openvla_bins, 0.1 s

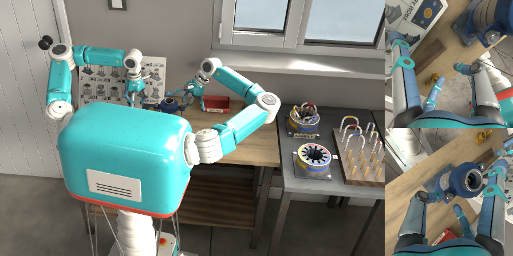R -35 -108 1763, -52 67 53, -9 -65 75, 28, tips 0 -21 123, 92 0 113, 0 21 123, -94 0 111. L -247 -116 1782, -2 77 64, 99 8 -6, 28, tips 0 21 123, 92 0 112, 0 -21 123, -96 0 109. Camera 1247, 2 -76 -65

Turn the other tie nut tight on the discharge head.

126 130 130 128 128 128 57 128 128 128 128 128 128 128 128 128 128 128 128 128 128 128 128 128 128 56 128 128 128 128 128 128 128 128 128 128 128 128
